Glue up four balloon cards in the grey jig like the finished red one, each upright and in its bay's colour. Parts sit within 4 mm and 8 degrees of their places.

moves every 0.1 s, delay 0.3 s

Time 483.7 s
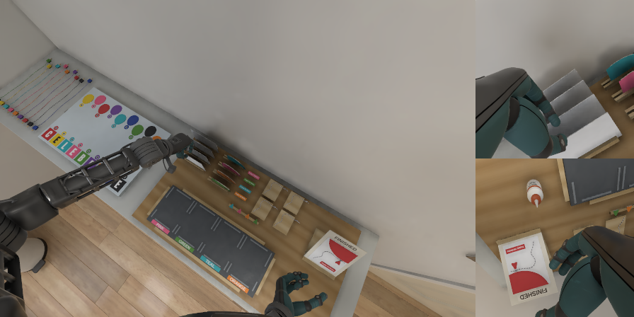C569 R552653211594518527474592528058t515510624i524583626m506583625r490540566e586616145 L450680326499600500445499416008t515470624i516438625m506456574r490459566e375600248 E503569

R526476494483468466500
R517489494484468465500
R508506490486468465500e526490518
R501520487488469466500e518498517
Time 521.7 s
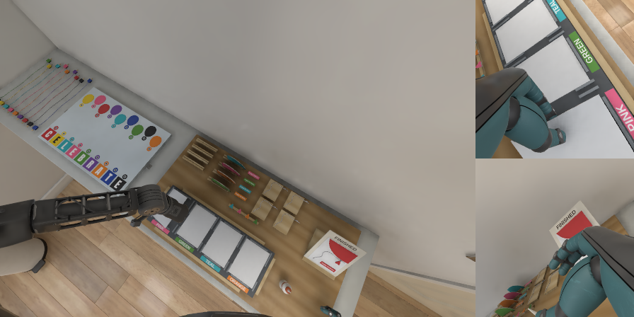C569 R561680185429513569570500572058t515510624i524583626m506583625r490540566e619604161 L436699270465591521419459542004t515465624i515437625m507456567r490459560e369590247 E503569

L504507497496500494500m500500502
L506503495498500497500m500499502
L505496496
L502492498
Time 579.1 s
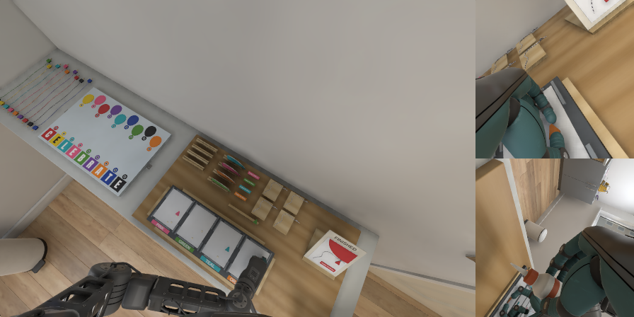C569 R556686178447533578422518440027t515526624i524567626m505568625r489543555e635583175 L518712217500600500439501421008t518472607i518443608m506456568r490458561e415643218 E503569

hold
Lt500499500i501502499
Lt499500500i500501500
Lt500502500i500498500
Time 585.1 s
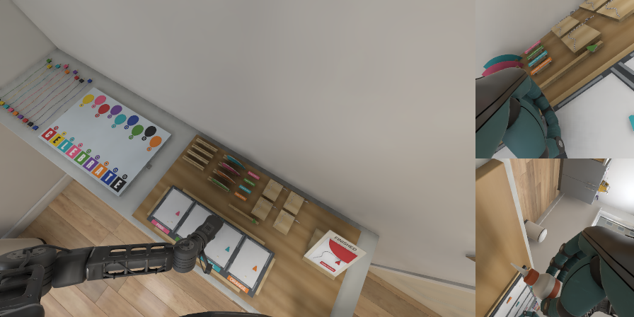C569 R556686178447533578422518440027t514525624i524567625m506568625r489543555e635583175 L476708253500600501443501418000t517460607i519448609m507456574r490460566e380619228 E503569

Lt500498499m500500497r500500497
Lm500500497r500499498
hold
L501500500
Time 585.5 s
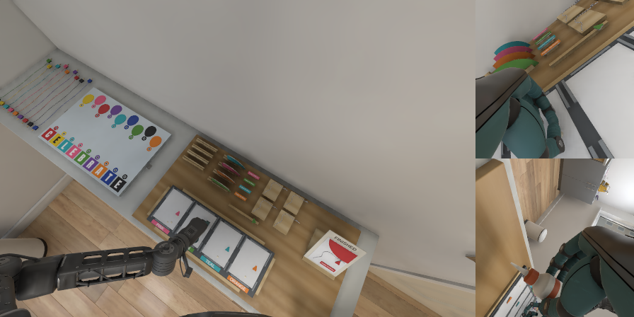C569 R556686178447533578422518440027t514525624i524567625m506568625r489543555e635583175 L464709251501600501442501419000t518460606i520449608m507456571r490460563e372611225 E503569

L509497501500498500500t500501499i499498499m500500501r500500501
Rt502507499m500496499 L520495503500494500500t500507501i499491500m500500504r500501503
L537496505500489500500t500511500i498486500m500500502r500501505
L550499507500486500500t500510501m500500502e538540507
L557500508500484500500t500506500m500500502e549544506
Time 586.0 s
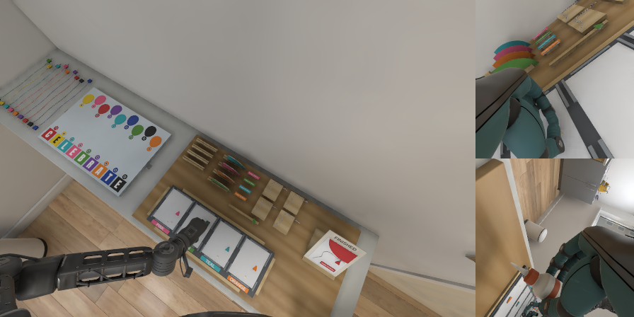C569 R555686178447533578422518440027t514525624i524567625m506568625r489543555e635583174 L465708252500600501442501418000t517460606i519448608m507456569r490459561e373612225 E503569

L558501509500483500500m500500503e555542503
L557501508500483500500e560539499
L557502508500484500500e563534497
L555501508500484500500e563527496
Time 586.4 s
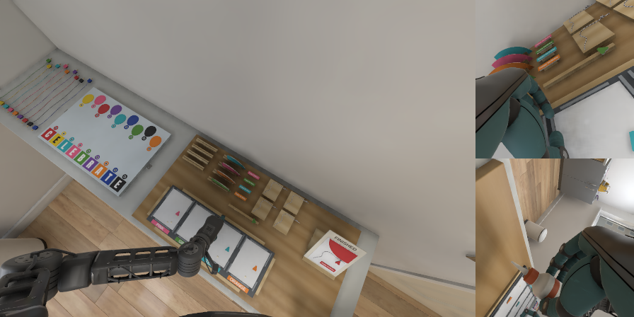C569 R556686178447533578422518440027t516525624i524567625m506567625r489543555e635583175 L483707254500600501458501409011t517471607i518435608m507457572r490460566e386626227 E503569

Rt500508498m500497499 L550501507500486500500e560520496
L539501505500489500500e547513497
L526501504500492500500
L512500502
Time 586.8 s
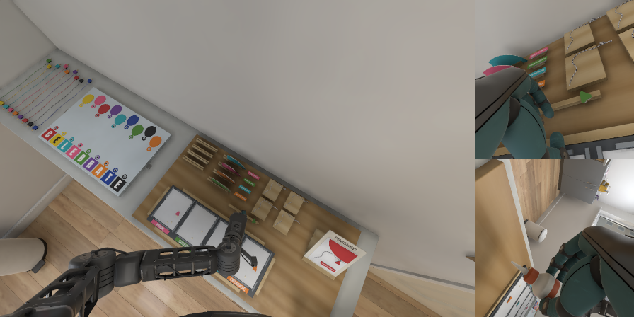C569 R556686178447533578422518440027t516525624i524567625m506567625r489543555e635583174 L506708257500600500480500402012t517472606i517434608m507457574r490460566e411640225 E503569

L504500501
hold
hold
L498506504
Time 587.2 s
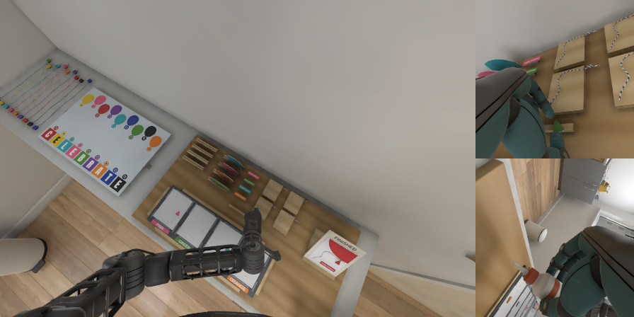C569 R556686178447533578422518440027t515525624i524567625m506567625r489543555e635583174 L518708259500600500492500400012t517472607i517434608m507457574r490460566e426644224 E503569

L497511508500501500500
L497512507
L499509503
hold
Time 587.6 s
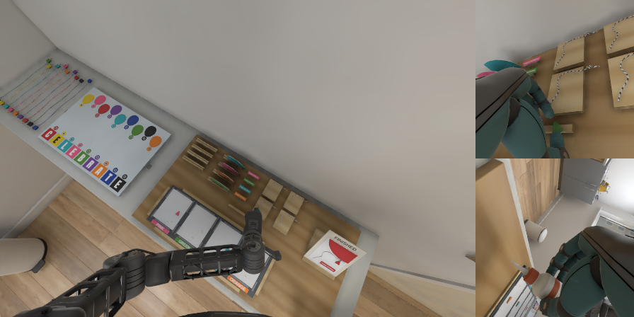C569 R556686178447533578422518440027t515525624i524567625m506567625r489543555e635583174 L518709259500600500492500400012t517472607i517434608m507457574r490460566e426644224 E503569

hold
hold
Lt500495500i500504501
Rt499508499
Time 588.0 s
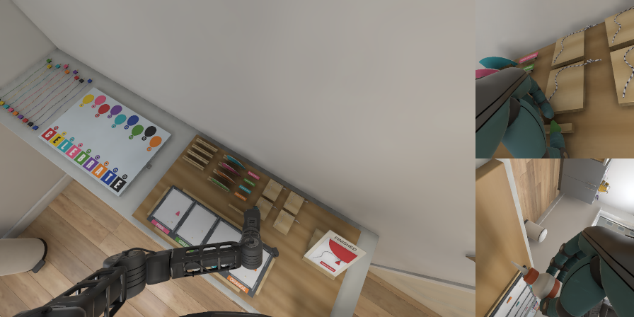C569 R556686178447533578422518440027t515525624i524567625m506567625r489543555e635583174 L517713261500600501491501400012t517472607i518435607m507457574r490460566e426644225 E503569

Li500505501
L500501499t500499500i500503500
Lt500501499i500502498m500500499r500500499
Lt500500499m500500497r500500497
Lt500498499i500503499
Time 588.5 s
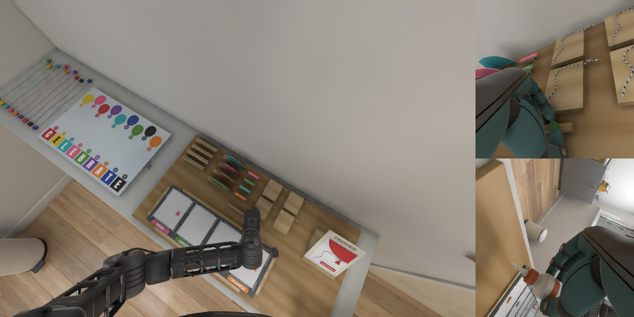C569 R556686178447533578422518440027t514525625i524567625m506567625r489543555e635583174 L517713261500600501491501400006t517468607i518438609m507457574r490460566e426644225 E503569

Lm500500497r500500497
Lm500500497
Lr500499498
hold
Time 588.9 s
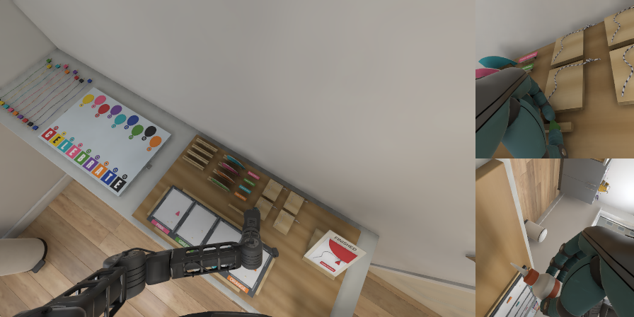C569 R556686178447533578422518440027t514525625i524567625m506568625r489543555e635583174 L517713261500600500491500400006t517468606i518439608m507456571r490460563e426644225 E503569

L498496500500501500500
L493487499500502500500
L479483497501505500500e472494504
L460486493500510500500e451487504
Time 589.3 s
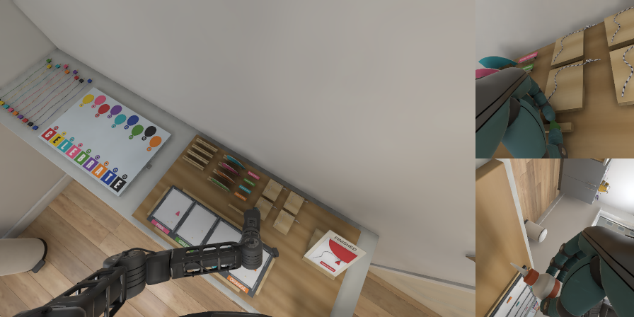C569 R556686178447533578422518440027t514525625i524567625m506568625r489543555e635583174 L517713261500600500491500400005t517468606i518439608m507456569r490459561e426644225 E503569

L444494490500514501500e436479503
L439498489500515501500e433472501
L440501489500515500500e436466499
Rt501508498 L441501489500515500500e440461498
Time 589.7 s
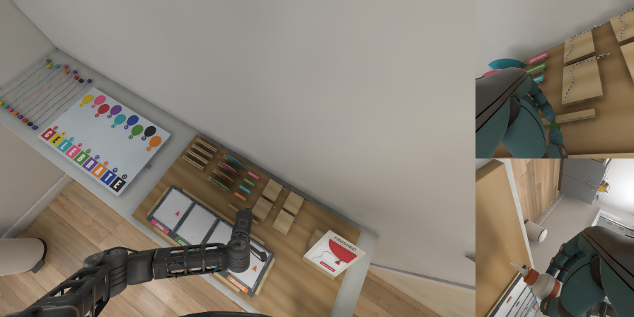C569 R556686178447533578422518440027t514525625i524567625m506568625r489543555e635583175 L506707259500600501481501402006t517468606i518439608m507456569r490459561e415641226 E503569

L441502490500514500500e446459497
L445502491500513500500e454458496
L454503492499511500500
L467504493499509500500
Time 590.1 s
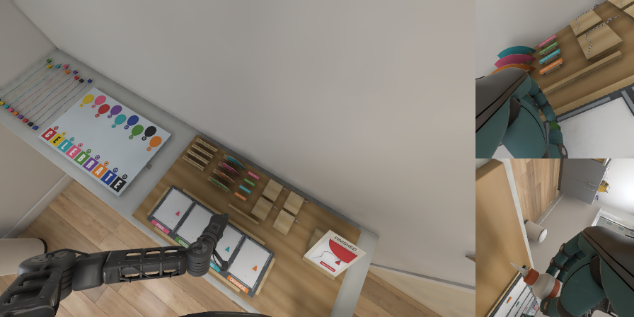C569 R556686178447533578422518440027t515525624i524567625m506568625r489543555e635583175 L481707255500600501461501408006t517468606i518439608m507456569r490459561e389628226 E503569

L481504496
L492502498500502500500
hold
hold
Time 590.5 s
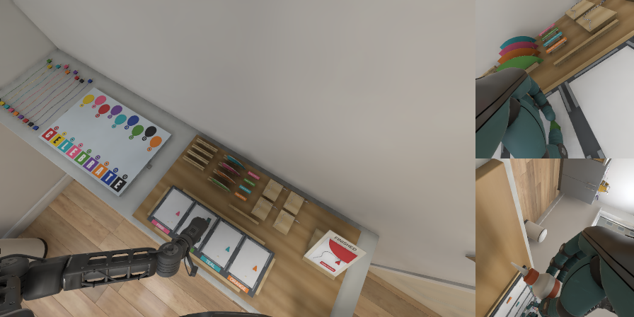C569 R556686178447533578422518440027t515525624i524567625m506568625r489543555e635583174 L464709252500600500448500415006t517468606i518439608m507456569r490459561e374614224 E503569

L500505501
L500510501500499500500
L501511501
L501508501
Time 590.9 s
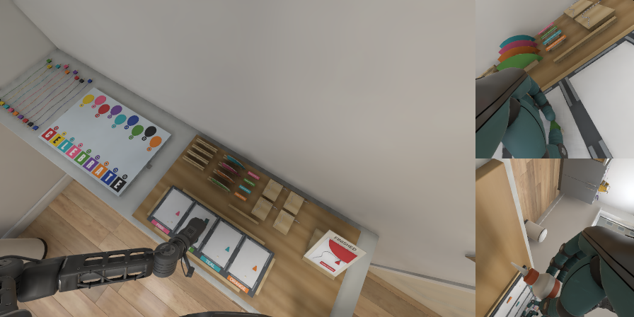C569 R556686178447533578422518440027t515525624i524567625m506568625r489543555e635583174 L463709252500600500447500415006t517468606i518439608m507456569r490459561e372612224 E503569

hold
L499502500
hold
hold
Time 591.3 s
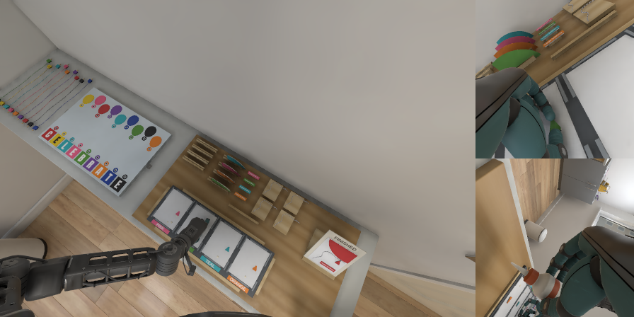C569 R556686178447533578422518440027t515525624i524567625m506568625r489543555e635583174 L463713252500600501448501415005t517468606i518439607m507456569r490459561e374614224 E503569

L499501499
L498500498
hold
L499502499
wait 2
L500500500
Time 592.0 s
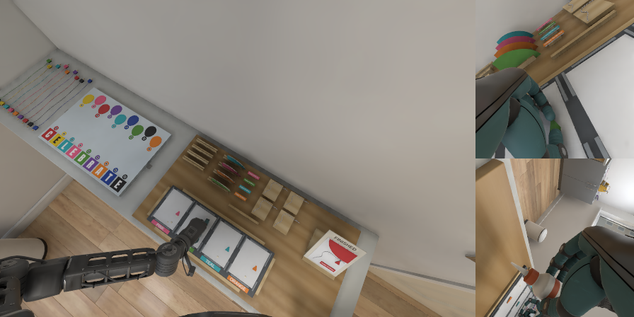C569 R556686178447533578422518440027t515525624i524567625m506568625r489543555e635583174 L463712252500600500448500415006t517468606i518439608m507456569r490459561e374614223 E503569

hold
hold
hold
Lt501499499i500502499m500500499
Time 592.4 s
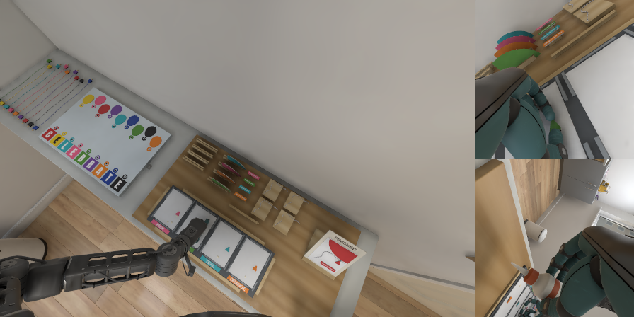C569 R556686178447533578422518440027t515525624i524567625m506568625r489543555e635583174 L463713252500600500448500415006t517468606i518439608m507456569r490459561e374614223 E503569

Li500501500
Lt500501500i500499500m500500501
Lt500503501i500497500m500500501
Lt499505500i499496500
hold
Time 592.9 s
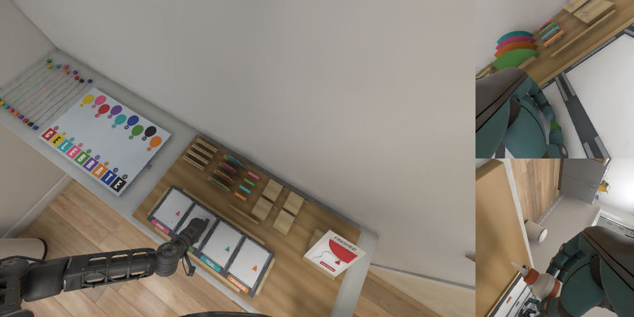C569 R556686178447533578422518440027t515525624i524567625m506568625r489543555e635583174 L463713252500600500448500415006t518468606i518439608m507456568r490459561e374614223 E503569

hold
Li500499500
Li500499500
Rt502508499i499496500 Li500499500
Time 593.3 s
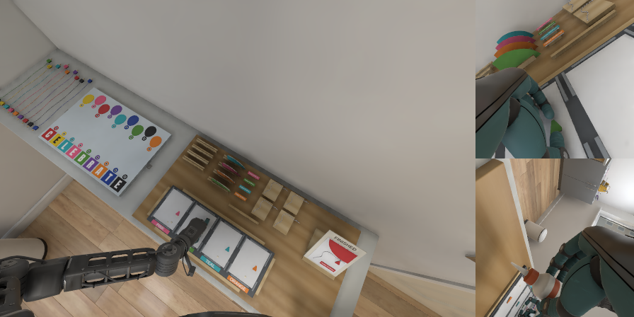C569 R556686178447533578422518440027t515525624i524567625m506568625r489543555e635583174 L463713252500600500448500415012t517472606i518436608m507456569r490459561e374614223 E503569

hold
hold
hold
L500499500
L500497500
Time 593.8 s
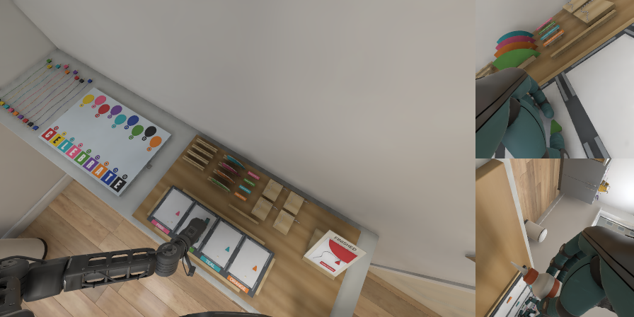C569 R556686178447533578422518440027t516525625i524567626m506567625r489543555e635583174 L463713252500600500448500415013t517473606i518435607m507456569r490459561e374614223 E503569

L502493503t500499500m500500501r500500501
Rt499508498 L507489507m500500503r500501503
L519489518m500500504r500501504
L532492529
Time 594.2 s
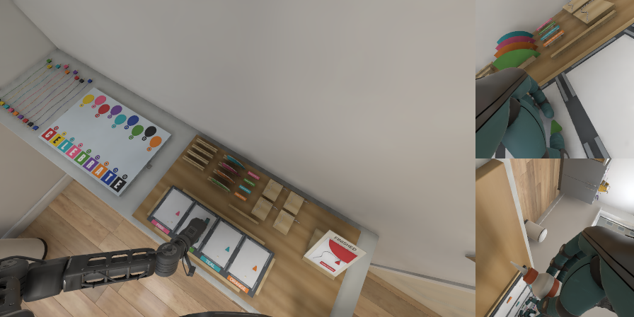C569 R556686178447533578422518440027t516525625i524568626m506567625r489543555e635583174 L463712252500600500448500415013t517473606i518435607m507456569r490459561e374614223 E503569

L541496537m499500502r500500502
L543498538e532522528
L542500538e534520529
L541501539e536517528
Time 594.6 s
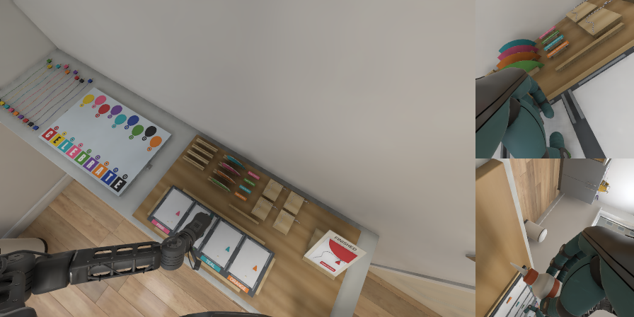C569 R556686178447533578422518440027t515525625i524567626m506568625r489543555e635583174 L470708258500600500448500415012t517472606i518434607m507457573r490460565e377617227 E503569

L539501537e536515525
L537501535e535512523
L530501527e529508518
L521500519e521505513
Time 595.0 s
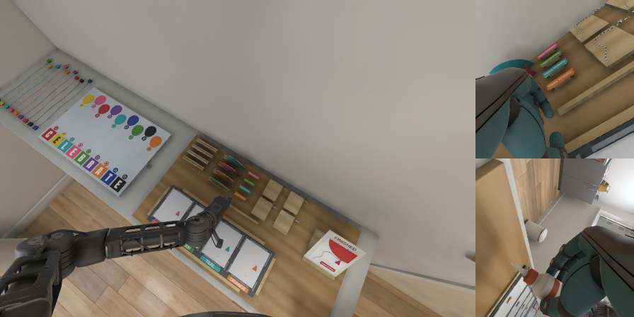C569 R556686178447533578422518440027t515525625i524567626m506568625r489543555e635583174 L487708274500600500448500415012t517472606i518434607m506457574r490460566e391625238 E503569

L511500510
hold
hold
hold
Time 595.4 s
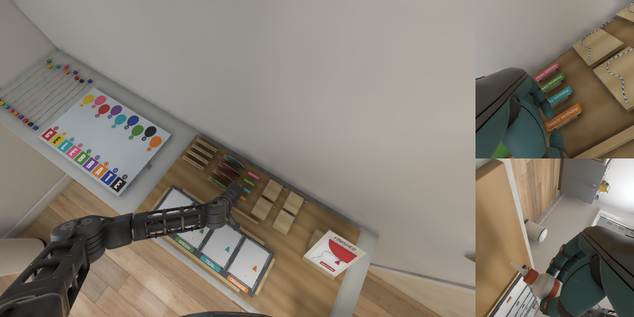C569 R556690178446533578423518439027t515525625i524567626m506568625r489543555e636587176 L499713285500600500449500414012t517472606i518434607m506457574r490460566e403633244 E503569

L500506504
L501511508
L501511507
L500508503
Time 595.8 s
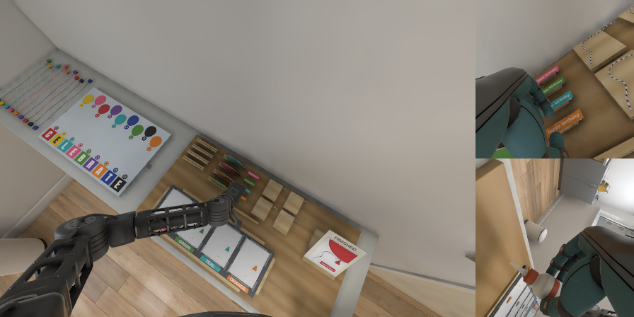C569 R556686178447533578422518440027t515525625i524567626m506568625r489543555e635583174 L501709286500600500448500415012t517472606i518434607m506457574r490460566e404629247 E503569

hold
hold
hold
hold
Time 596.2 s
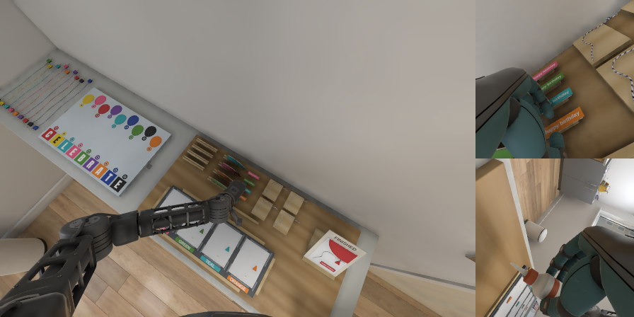C569 R556686178447533578422518440027t515525625i524567626m506568625r489543555e635583174 L501713288500600500448500415012t517472606i518434607m506457574r490460566e406630247 E503569

Lt500495500i500505500
L500500499
L500500499500501499500i500505500
Lt500498500i500505500
L500500500500500500500i500505500
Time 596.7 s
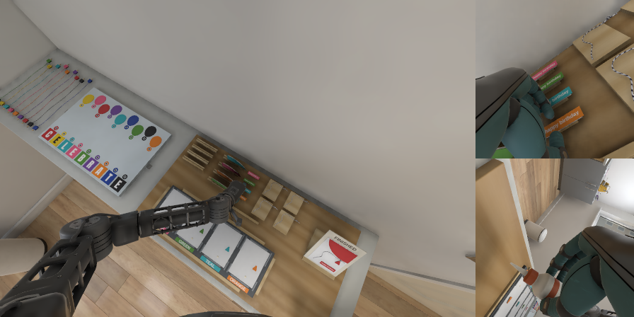C569 R556686178447533578422518440027t515525625i524567626m506568625r489543555e635583174 L501713288500600500448500415008t517470606i518437608m506457574r490460566e406630247 E503569

Lt500498500i500505500
Lt500501500i500501500
L500500498t501499498i501502498m500500499r500500499
L501496491m500500497r500500497
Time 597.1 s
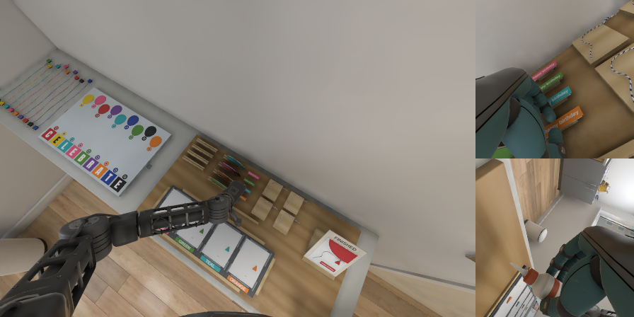C569 R556686178447533578422518440027t515525625i524567626m506568625r489543555e635583174 L501713288500600501447501415003t517467607i518442608m506457574r490460566e405630247 E503569

L502491479t500497499i500503499
L502491459m500500497r500500497e492504485
L503495441r500499498e492507477
L505497432500501500500t500498499m500500498e494509472
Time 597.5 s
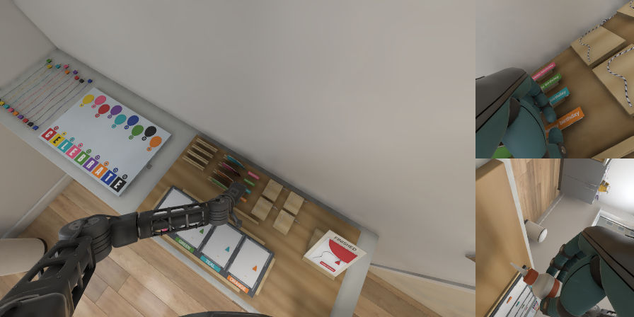C569 R556686178447533578422518440027t515525625i524567626m506568625r489543555e635583174 L502712286500600500447501415003t518467606i519442608m506457572r490460564e405630246 E503569

L505498431e497510469
L504499432e499510469
L504499431e501510469
L505498432e503510468
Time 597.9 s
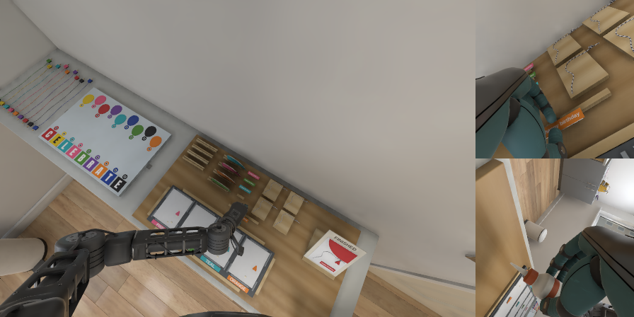C569 R556686178447533578422518440027t515525625i524567626m506568625r489543555e635583174 L503709263501600501447501415003t517467607i518442608m506457569r490459561e402633238 E503569

L506498432e505509468
L505499435e506508469
L505500441500501500500e507506472
L503502455e506505478
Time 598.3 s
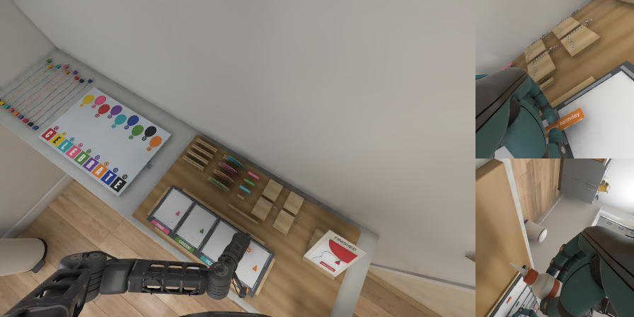C569 R556686178447533578422518440027t515525625i524567626m506568625r489543555e635583174 L504708235500600501447501415003t517467607i518442608m506457569r490459561e402637225 E503569

L502503470e505503485
L501502485e503502493
hold
hold
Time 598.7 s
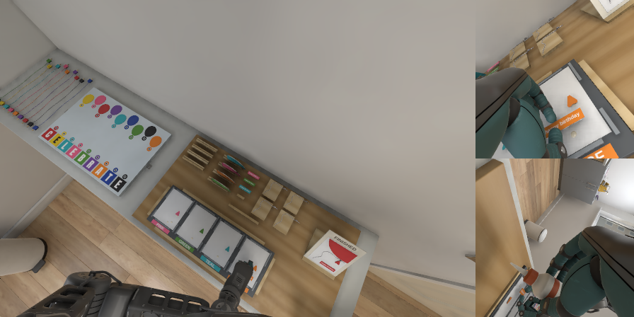C569 R556686178447533578422518440027t515525625i524567626m506568625r489543555e635583174 L506709213501600501446501416003t517467607i518442608m506457569r490459561e404639213 E503569

hold
hold
L500505502500499500500
L501510503
L501510502500499500500
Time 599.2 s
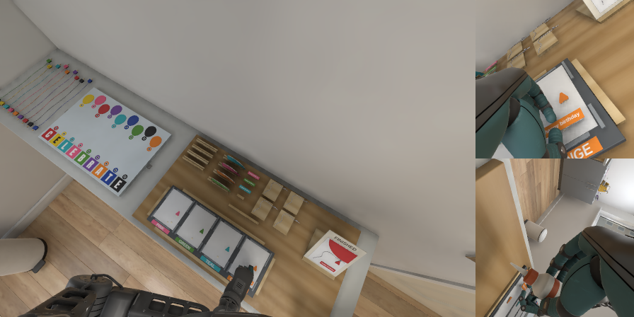C569 R556686178447533578422518440027t515525625i524567626m506568625r489543555e635583174 L506709210500600501446501416003t517467607i518442608m506457569r490459561e405640211 E503569

L501506501
L500503500
hold
hold
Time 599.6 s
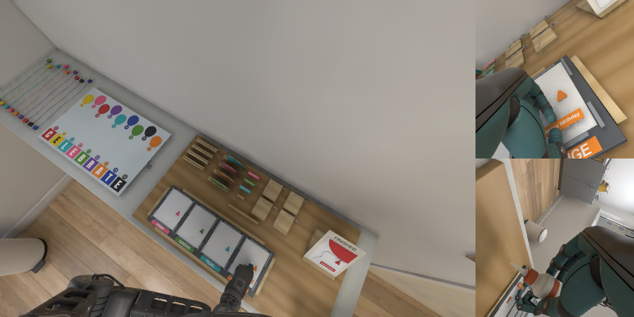C569 R556686178447533578422518440027t515525625i524567626m506568625r489543555e635583174 L506712211500600501447501415003t517467607i518442608m506457569r490459561e406640211 E503569

Lt500499499i500502499
Lt500500501i500501500
Lt500502500i500498500
Lt500505501i499495500
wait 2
Lt500503500
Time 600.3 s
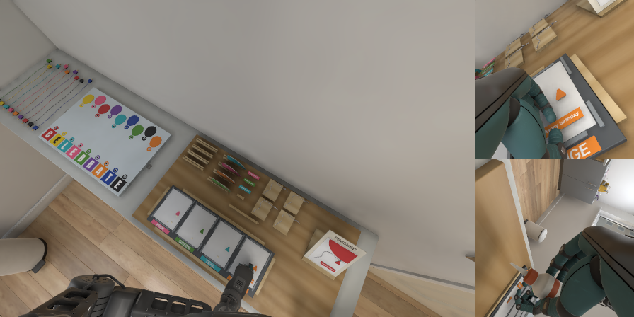C569 R556686178447533578422518440027t515525625i524567626m506568625r489543555e635583174 L506712211500600501447501415004t517468607i518442608m506457568r490459561e406640211 E503569

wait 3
Lt500502501
hold
L500500500i500499501
L500497500
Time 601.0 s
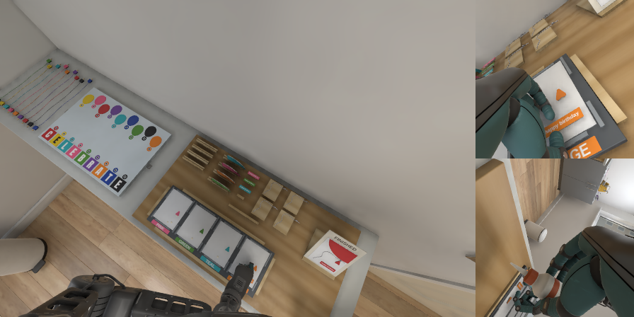C569 R556686178447533578422518440027t515525625i524567626m506568625r489543555e635583174 L506712211500600501447501415010t517472606i518438608m506457568r490459561e406640211 E503569

L500493503
L500489508t500499500i500498499m500500501r500500501
L499489523t500497500i500499499m500500503r500501503
L499491543i500500499m500500504r500501504e494496523
L499494559m500500504e495495530
L500497564e497494532
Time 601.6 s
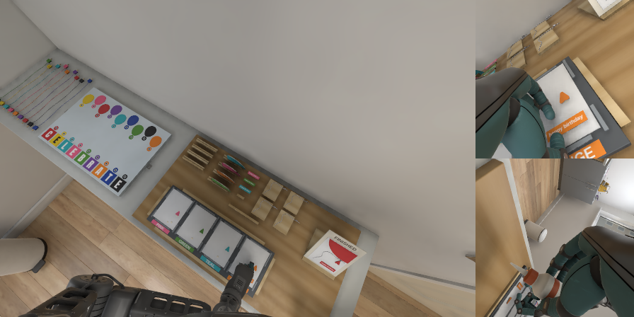C569 R556686178447533578422518440027t515525625i524567626m506568625r489543555e635583174 L506710213500600501447501415011t517473607i518436609m506457569r490459561e406640212 E503569

L500500562r500500501e498493530
L500501563e500493530
L499501564e501493530
L499501563e503492529
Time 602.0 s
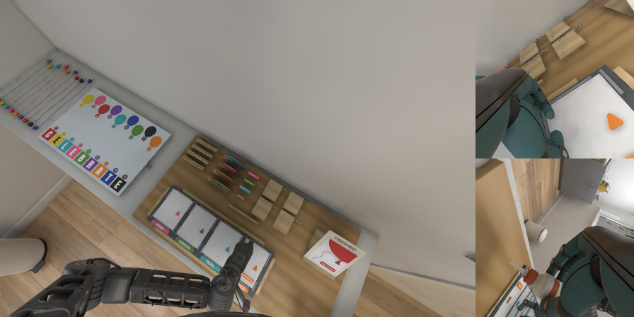C569 R556686178447533578422518440027t515525625i524567626m506568625r489543555e635583174 L506707233500600501447501415009t517470607i518436608m506457573r490460565e404638222 E503569

L499501563e505491529
L500501563e507491528
L500501561e508492527
L500501557e509492526
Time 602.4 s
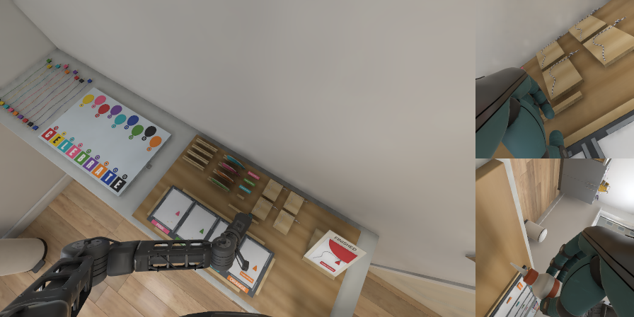C569 R556686178447533578422518440027t515525625i524567626m506568625r489543555e635583174 L506708259500600501447501415009t517470607i518436608m506457573r490460566e404635234 E503569

L500501548e509492522
L499500536
L500500521
hold
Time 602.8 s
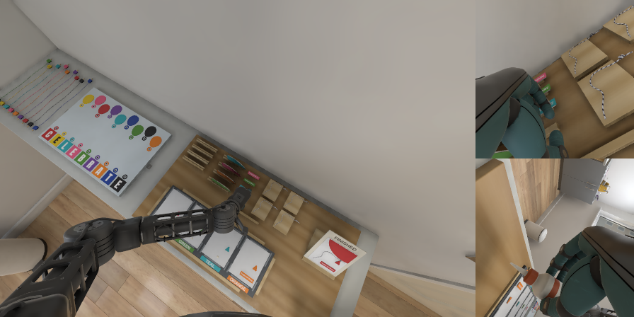C569 R556686178447533578422518440027t515525625i524567626m506568625r489543555e635583174 L506708284500600501447501415009t517470607i518436608m506457573r490460566e408631246 E503569

L500500502
hold
hold
L500506504500499500500
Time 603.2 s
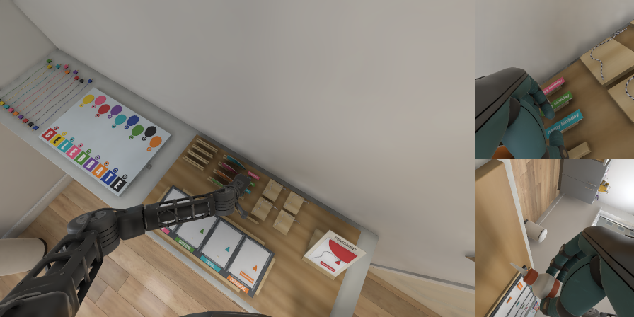C569 R556686178447533578422518440027t515525625i524567626m506568625r489543555e635583174 L506709294500600501447501415009t517470607i518436608m506457573r490460566e410630250 E503569

L500512508
L500512507
L500508503
L500504500
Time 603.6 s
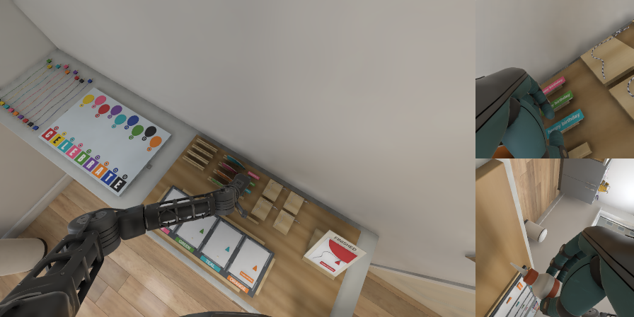C569 R556686178447533578422518440027t515525625i524567626m506568625r489543555e635583174 L506710295500600501448501415009t517470607i518436608m506457573r490460566e410630250 E503569

hold
hold
L500501499t500495499i500505500
hold
